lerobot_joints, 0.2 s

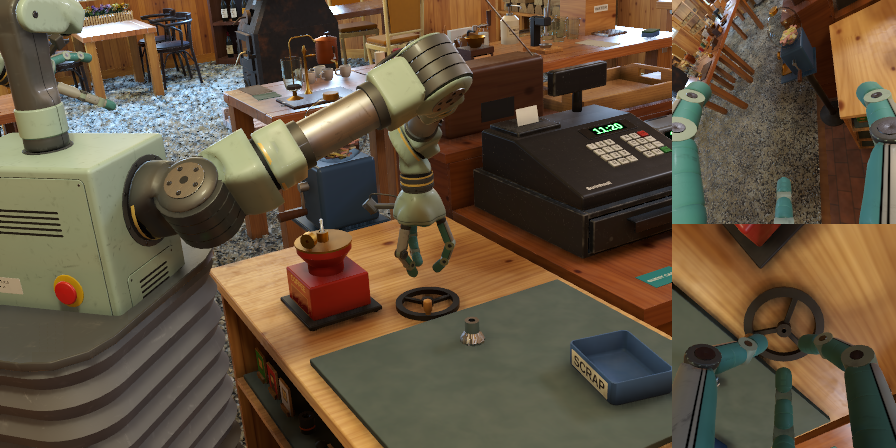R joints -54 130 25 101 -87 62 -140, 470 -397 966, 1 -1 -100, 90 -43 1, 35, tips 0 -27 147, 22 12 147, -22 12 147. L joints 96 68 -44 144 -130 104 -73, 419 238 1302, 82 -29 -50, -39 -91 -11, 142, tips 0 82 147, 71 -41 147, -71 -41 147. Torso joints 417. Base. Camera -832 -773 1590, 86 36 -36, 35 -93 -10
{"right_j1.pos": -54.0, "right_j2.pos": 130.0, "right_j3.pos": 25.1, "right_j4.pos": 100.5, "right_j5.pos": -87.4, "right_j6.pos": 61.7, "right_j7.pos": -140.1, "right_grip.pos": 25, "right_thumb_x.pos": 0.0, "right_thumb_y.pos": -26.9, "right_thumb_z.pos": 146.6, "right_index_x.pos": 21.7, "right_index_y.pos": 12.0, "right_index_z.pos": 146.7, "right_middle_x.pos": -22.2, "right_middle_y.pos": 12.3, "right_middle_z.pos": 146.7, "left_j1.pos": 96.4, "left_j2.pos": 67.7, "left_j3.pos": -43.7, "left_j4.pos": 143.9, "left_j5.pos": -130.0, "left_j6.pos": 104.4, "left_j7.pos": -72.6, "left_grip.pos": 100, "left_thumb_x.pos": 0.0, "left_thumb_y.pos": 82.0, "left_thumb_z.pos": 146.6, "left_index_x.pos": 71.1, "left_index_y.pos": -41.1, "left_index_z.pos": 146.5, "left_middle_x.pos": -71.1, "left_middle_y.pos": -41.0, "left_middle_z.pos": 146.5, "t1.pos": 417.2, "forward.pos": 0.0, "left.pos": 0.0, "turn_left.pos": 0.0}

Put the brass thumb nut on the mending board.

{"right_j1.pos": -41.4, "right_j2.pos": 130.0, "right_j3.pos": 23.8, "right_j4.pos": 109.3, "right_j5.pos": -88.8, "right_j6.pos": 65.9, "right_j7.pos": -140.3, "right_grip.pos": 33, "right_thumb_x.pos": 0.0, "right_thumb_y.pos": -31.7, "right_thumb_z.pos": 146.5, "right_index_x.pos": 27.3, "right_index_y.pos": 15.1, "right_index_z.pos": 146.6, "right_middle_x.pos": -27.7, "right_middle_y.pos": 15.5, "right_middle_z.pos": 146.6, "left_j1.pos": 96.4, "left_j2.pos": 67.7, "left_j3.pos": -43.7, "left_j4.pos": 143.9, "left_j5.pos": -130.0, "left_j6.pos": 104.4, "left_j7.pos": -72.6, "left_grip.pos": 100, "left_thumb_x.pos": 0.0, "left_thumb_y.pos": 82.0, "left_thumb_z.pos": 146.6, "left_index_x.pos": 71.1, "left_index_y.pos": -41.1, "left_index_z.pos": 146.5, "left_middle_x.pos": -71.1, "left_middle_y.pos": -41.0, "left_middle_z.pos": 146.5, "t1.pos": 417.3, "forward.pos": 0.1, "left.pos": 0.1, "turn_left.pos": 0.0}
